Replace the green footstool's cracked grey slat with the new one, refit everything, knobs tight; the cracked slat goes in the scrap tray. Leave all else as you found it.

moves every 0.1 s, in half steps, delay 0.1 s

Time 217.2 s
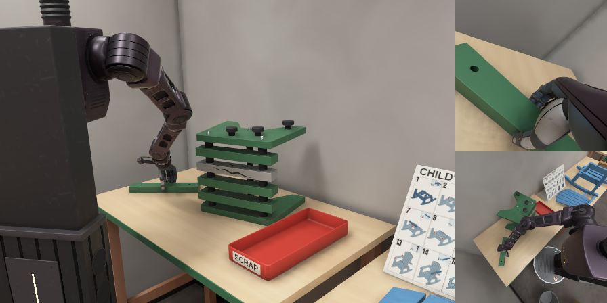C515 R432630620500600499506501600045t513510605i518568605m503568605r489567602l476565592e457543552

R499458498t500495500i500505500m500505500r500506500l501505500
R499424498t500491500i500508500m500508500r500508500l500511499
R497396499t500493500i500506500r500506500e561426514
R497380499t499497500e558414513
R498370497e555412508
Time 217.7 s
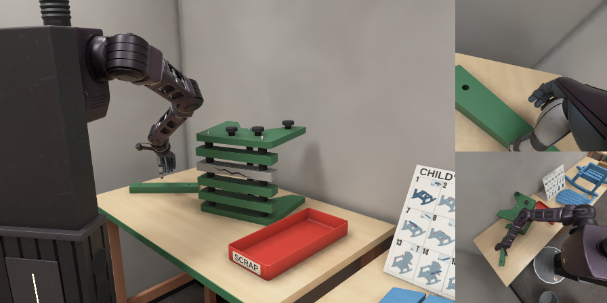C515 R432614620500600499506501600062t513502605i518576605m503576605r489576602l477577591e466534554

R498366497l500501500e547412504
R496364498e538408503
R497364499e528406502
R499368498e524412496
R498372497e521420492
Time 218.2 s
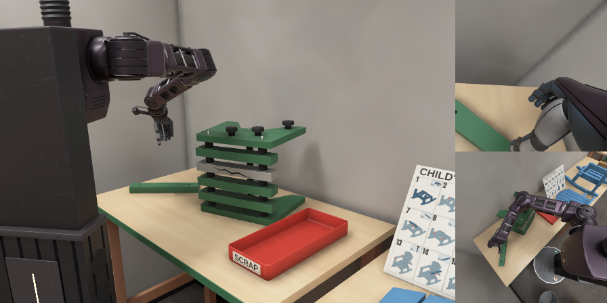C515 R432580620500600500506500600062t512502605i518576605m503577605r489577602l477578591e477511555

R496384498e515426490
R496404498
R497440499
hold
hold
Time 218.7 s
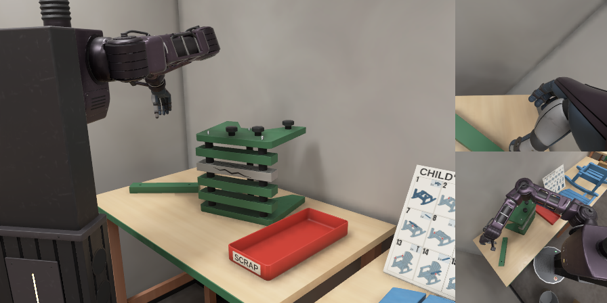C515 R432557619500600499506501600062t512502605i518576605m503577605r489577602l477578591e481495553

hold
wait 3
R493500497
hold
hold
hold
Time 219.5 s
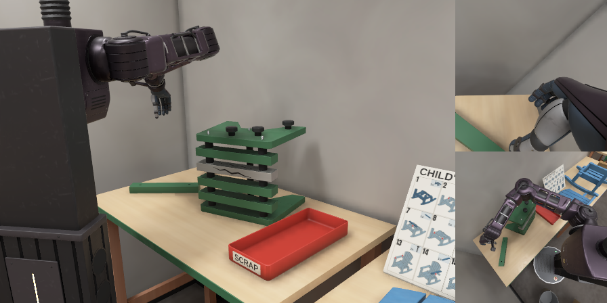C515 R432558619500600499506501600062t512502605i518576605m503577605r489577602l477578591e480495554

R499498498 B500499499
B501492491
B502480476
B503466460
R511500495501500502500 B504455447
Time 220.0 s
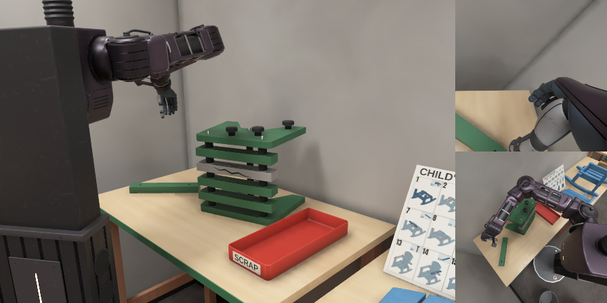C515 R442558618501600499510501599062t512502605i518576605m503577605r489577602l477578591e486495551

B504448438
B504446435
B504449438
R492496498 B504455446
B503467459
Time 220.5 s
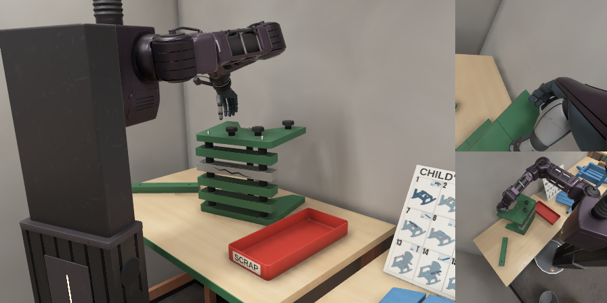C515 R500558598499600499532501595062t512502605i518576605m503577605r489577602l477578591e525495525

B502480476
hold
hold
hold
hold
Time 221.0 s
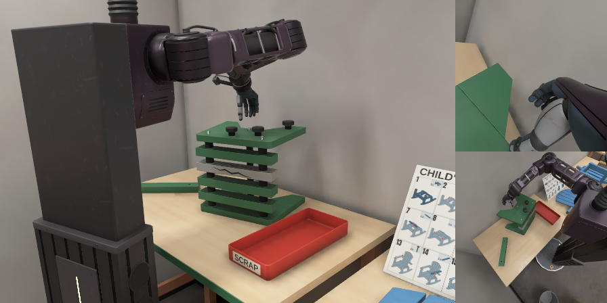C515 R512558592500600499538501593062t512502605i518576605m503577605r489577602l477578591e537495514

hold
hold
hold
hold
R513468486495512521500
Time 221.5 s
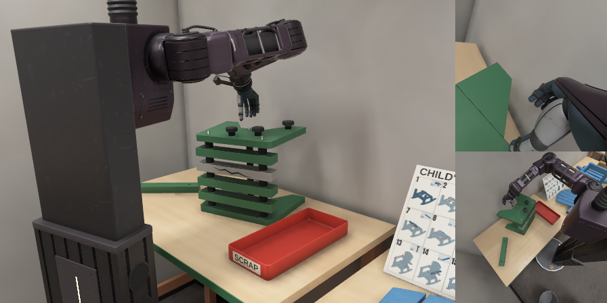C515 R513558591499600499538501593062t512502605i518576605m503577605r489577602l477578591e538495513

R534436469490526541500
R551410455487538558500
R553402446484544565500
R556392444483548570500
R556392444481548574500
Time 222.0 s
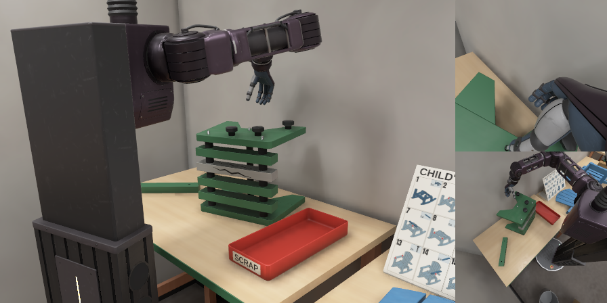C515 R522539582458591495555530578062t512502605i518576605m503577605r489577602l477578591e545491502

R558392440479548575500e520474437
R559398437480548577500e514460439
R559412435481552579500e513464438
R558432433480552580500
R556458434480552580500
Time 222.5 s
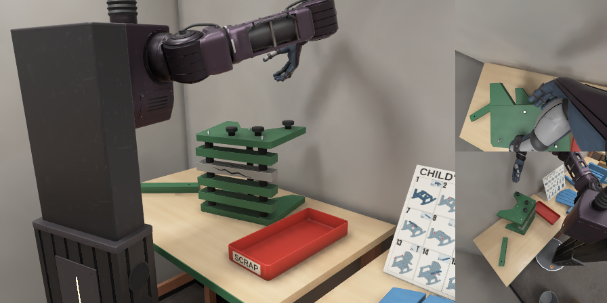C515 R536514567412545514546577545062t512502605i518576605m503577605r489577602l477578591e550485485

R555482432479552582500
R553516432478552581500
R548544435482548576500
R533584450487536558500
R520616469491522536500
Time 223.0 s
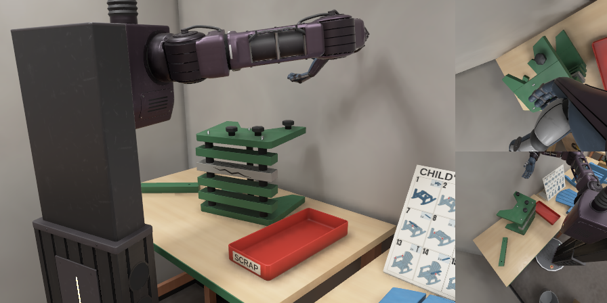C515 R550514552415487551497598519062t512502605i518576605m503577605r489577602l477578591e555495467

R506634488496510515500
R499636498498504504500e497564507
R497634502e495574521
R497632499e491578526
R496624498e487576526
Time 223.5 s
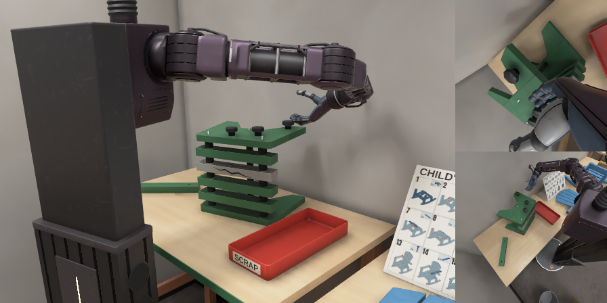C515 R553547550421480558487598516062t512502605i518576605m503577605r489577602l477578591e555512464

R497608499e484570526
R496588501e484560526
R496568501
R496540501
R497514499
